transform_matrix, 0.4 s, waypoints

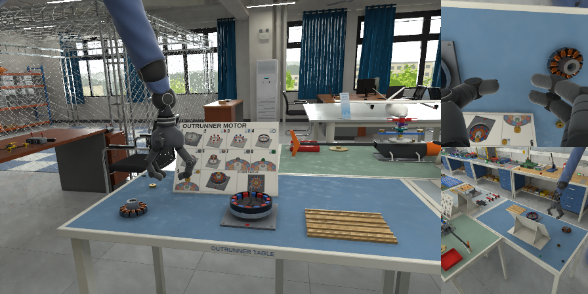R 168 -827 120, -1 -1 -100, 59 81 -1, 48, tips 0 -36 159, 15 35 160, -15 34 160. Base. Camera -763 -633 441, 90 -36 -23, -38 -92 -4
matrix: -0.807 0.591 -0.006 0.168 0.591 0.807 -0.008 -0.827 0.000 -0.010 -1.000 0.120; gripper: 0.048; thumb: 0.000 -0.036 0.159; index: 0.015 0.035 0.160; middle: -0.015 0.034 0.160
base: 0.000 0.000 0.000

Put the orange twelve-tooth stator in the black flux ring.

matrix: -0.808 0.590 -0.003 0.234 0.590 0.808 0.000 -0.708 0.003 -0.001 -1.000 0.056
